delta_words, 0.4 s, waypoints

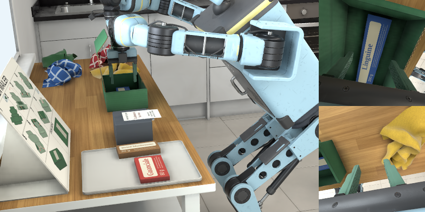R -216 409 1997, -1 100 -1, -16 1 99, 50. L -162 492 1757, 0 100 0, 99 0 17, 78. Base. Camera 570, -1 33 95, 100 5 0

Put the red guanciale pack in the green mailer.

R left 1 tipaway 0 L right 15 up 48 near 89 ccw 1 tipleft 1 open 7 B500500501
